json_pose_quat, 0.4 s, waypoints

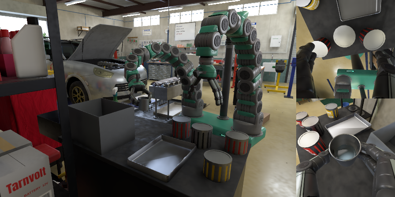R 677 -63 172, 24 79 -57, 96 -29 0, 49, tips 0 -34 145, 12 33 147, -12 32 146. L 559 214 221, 0 0 -100, 0 -100 0, 126, tips 0 75 145, 12 -74 147, -12 -74 147. Camera 1263 669 424, -63 -74 -24, -76 65 0
{"right": {"position": [0.677, -0.063, 0.172], "rotation": [0.277, -0.710, -0.528, -0.374], "gripper": 0.049, "thumb": [0.000, -0.034, 0.145], "index": [0.012, 0.033, 0.147], "middle": [-0.012, 0.032, 0.146]}, "left": {"position": [0.559, 0.214, 0.221], "rotation": [0.000, -1.000, 0.000, 0.000], "gripper": 0.126, "thumb": [0.000, 0.075, 0.145], "index": [0.012, -0.074, 0.147], "middle": [-0.012, -0.074, 0.147]}}

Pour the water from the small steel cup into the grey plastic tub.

{"right": {"position": [0.733, -0.100, 0.244], "rotation": [0.246, -0.750, -0.469, -0.395], "gripper": 0.034, "thumb": [0.000, -0.018, 0.141], "index": [0.012, 0.019, 0.144], "middle": [-0.012, 0.020, 0.144]}}
